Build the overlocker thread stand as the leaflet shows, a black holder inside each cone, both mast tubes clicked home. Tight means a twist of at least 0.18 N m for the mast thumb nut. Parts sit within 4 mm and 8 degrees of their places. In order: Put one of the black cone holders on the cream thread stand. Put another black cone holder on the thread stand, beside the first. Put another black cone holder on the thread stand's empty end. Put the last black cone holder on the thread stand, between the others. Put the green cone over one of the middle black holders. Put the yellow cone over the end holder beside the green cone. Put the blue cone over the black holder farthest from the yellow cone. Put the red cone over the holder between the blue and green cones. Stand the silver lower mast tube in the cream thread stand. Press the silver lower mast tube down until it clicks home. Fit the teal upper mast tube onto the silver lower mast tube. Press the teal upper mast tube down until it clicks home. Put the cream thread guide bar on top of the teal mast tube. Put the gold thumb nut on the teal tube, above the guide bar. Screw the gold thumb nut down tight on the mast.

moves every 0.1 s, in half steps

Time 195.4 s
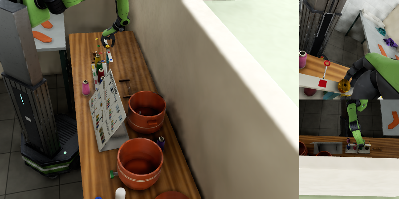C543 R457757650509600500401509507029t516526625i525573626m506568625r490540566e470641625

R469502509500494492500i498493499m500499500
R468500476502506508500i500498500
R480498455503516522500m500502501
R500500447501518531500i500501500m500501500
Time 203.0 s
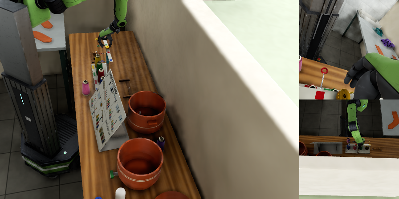C543 R452757645501600501401501514034t507519625i524567625m506568625r490540566e473643618

R525502464499510521500t510509500
R531500493501504504500
R528500522499496488500t500501500
R518500545499490478500t499499500
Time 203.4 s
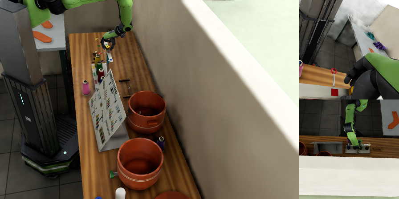C543 R457758641495600501402495517028t516527625i524568625m507572626r490540566e475646613

R507500558498484472500m499495499
R496502556498480472500m499491498
R498504537500486482500i499494500m499494499
R501502514501496494500i499493499m500499500
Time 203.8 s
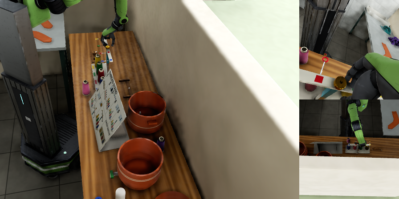C543 R457758652512599500401512505027t516526625i524570626m506567625r490540566e469640628

hold
Ri500499500m500501500
R496500499500500500500m500501500
R482500502500498498500i500499500
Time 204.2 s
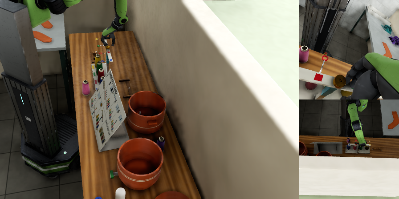C543 R457758651513599500401513505027t516526625i524568626m506567625r490540566e469640628

R469500497
R468500476502506510500
R478500456503518522500
R498500447501520531500
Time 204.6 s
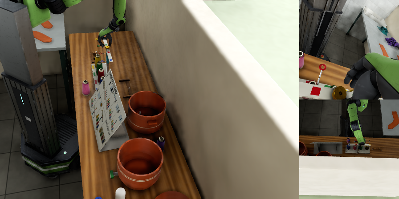C543 R452758648507600501401507510031t509522625i524567626m506568625r490540566e471641622

R514502445499516531500
R525502464499510521500t510509499
R533498492501504504500t504505499
R528498524500496490500t500501500
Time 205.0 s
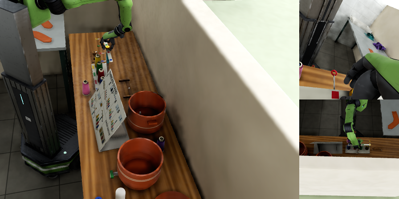C543 R456758640492600501402492518026t517527624i524567626m506568625r490540566e475646611

R519502547499490478500
R507502558498484472500m499495499
R492502555498480472500m499490498
R482502537499484480500
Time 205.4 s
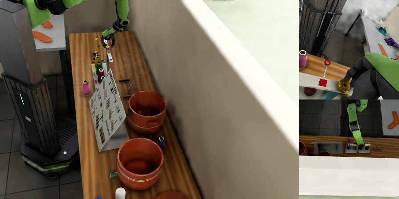C543 R457758650509600500401509507029t515526624i525573626m506568625r490540566e470641626

R469502509i499493499m500499500
R468500476501508506500i500498499m500501500
R480498455502518520500i500501500
R500500447503520530500i500501500m500501500
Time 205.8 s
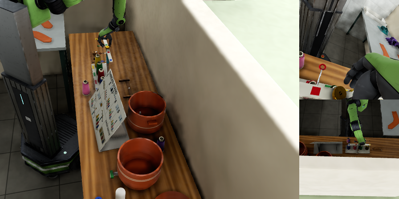C543 R452758648507600500401507510029t508523624i524567625m506567625r490540566e471641623

R514502445499516533500
R524500462501510520500t510508499
R531498491501506504500t504505499
R528498522499498488500t500501500
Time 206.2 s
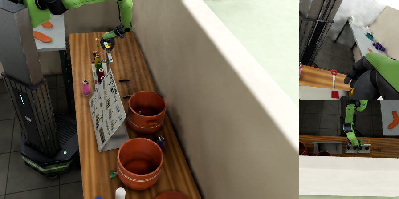C543 R456758640492600501402492519026t516527624i524567625m506568625r490540566e475647611

R518500545499488476500
R507500558499482469500t499499500
R494502555498480472500m498491498
R482504537498484480500m499494499
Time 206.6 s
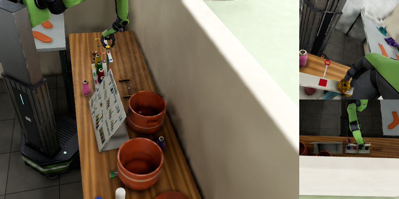C543 R457758650510600500401510507030t515526624i525573626m506568625r490540566e470641626

R470502511i498493499m500499500
R468498478504508507500i499498499
R478498456505518521500i500500501
R498500447503520530500i501501500m500501500
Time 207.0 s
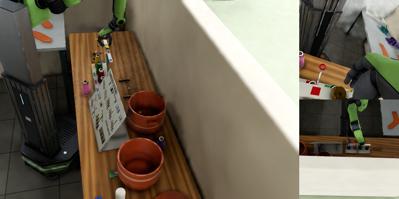C543 R452758648507600501401507510029t508523624i523567625m506567625r490540566e471641623

R514502445499516533500
R524504462499510521500t512508501
R533500491501506504500
R528498522499498488500t501501500
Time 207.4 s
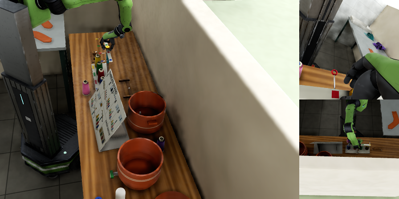C543 R456758640492600502402492519027t517527625i524568625m506569625r490540566e475647611

R519500547499490478500t498496500i500503501m500502500
R506500554498484474500
R492500547497484478500t499495500i500505500m499496498
R487500515501496494500
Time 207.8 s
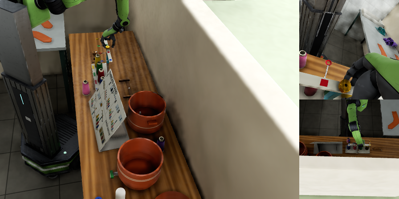C543 R457758649508600500401508508036t515523625i525574626m506572625r490540566e471642624

R485500481502508510500i498499499
R492500475502508510500
R497500486501504504500
hold
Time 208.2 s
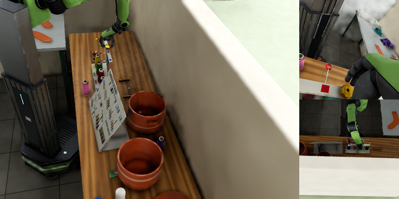C543 R455758645503600501401503513037t515521625i523573625m506572625r490540566e472643620

Ri501500500
R499500504500498502500t500499500i501501500m500501500
R502500498500492502500
R503500495501488504500t500505500i500496500m500496500
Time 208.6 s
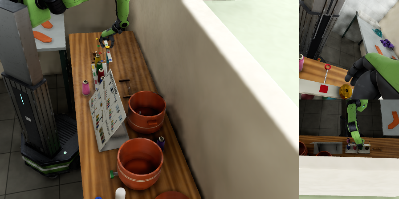C543 R455758646502600501401502510038t515520625i524574625m506573625r490540566e472643620

R502500498503484503500
R500500500505484505500t500506500i500496500m500496500
R500500500505490503500t500505500i500496500m500496500
R500502498t500505500i500496500m500496500
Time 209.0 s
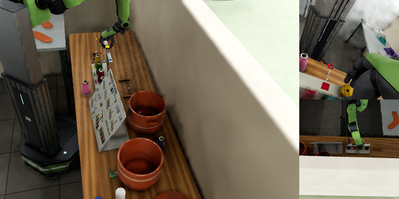C543 R455758646499600504400499500026t515527625i524568625m506568625r490540566e472644621

Rt500505500i500496500m500496500
R500500498500502498500t500500499i500496500m500501500
R498500502497512495500i500495500m500501500
R497502503492524494500t500503499i499500500m500499500
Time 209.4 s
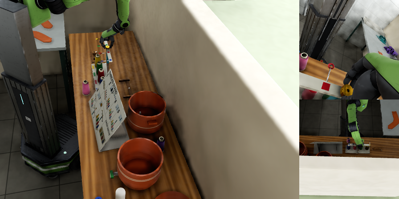C543 R455758646501600503400501504023t515527624i524564626m506567625r490540566e472643621

R498500502495532495500t502517496i499495498m500492498r500500498
R500500502499532496500t503526492i498491497m499489496r500500497
R500500500502532498500t503522494m499492497r500500497
R498500502502532498500t505524492i498489496m499490496r500500497
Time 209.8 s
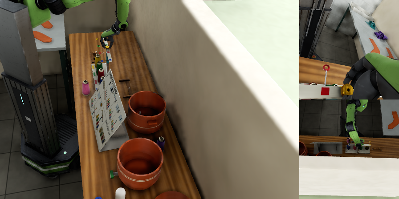C543 R455758646505600500404504527019t512531624i524564625m506565625r490540564e474643614

R498500502502532498500t507527490i498486495m500488495r500500497
R498498502502532500500t508531487i498485495m500486494r500500497
R500498502502532502500t510534484i497484494m500485493r500500497
R500498502502532502500t510537482i496482493m499484492r500501497
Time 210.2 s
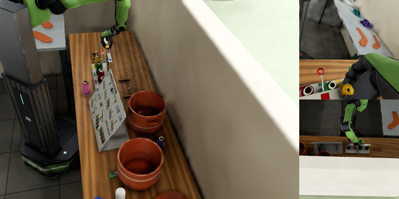C543 R455758646505600500413504550017t510531624i525563625m507564625r490540560e476645605

R501498504500532502500t511537482m499483492r500501497
R501498504501532504500
R501498506501532506500t513536482r500501498
R503498505501532506500
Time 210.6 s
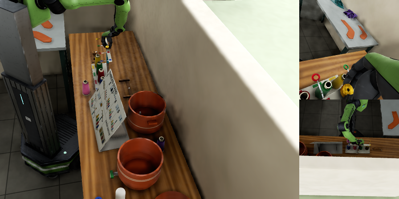C543 R455758646502600500425502567017t510532624i524563625m507564625r490541557e477647596

R503498503500532508500
R505500503500532508500
R505500505500532508500t515536482r500501500
R505498505498530511500
